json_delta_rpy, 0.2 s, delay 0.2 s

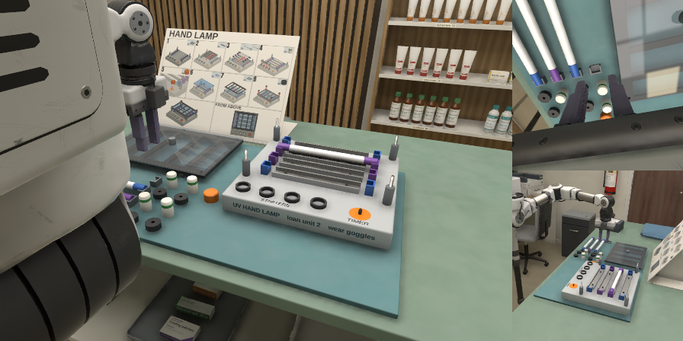R 668 252 108, 1 0 -100, 100 -1 1, 30. Base. Camera 145 -184 394, 82 32 -48, 36 -93 1

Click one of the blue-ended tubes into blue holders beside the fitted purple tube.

{"arm": {"position": {"x": -14.6, "y": 30.9, "z": -13.3}}}
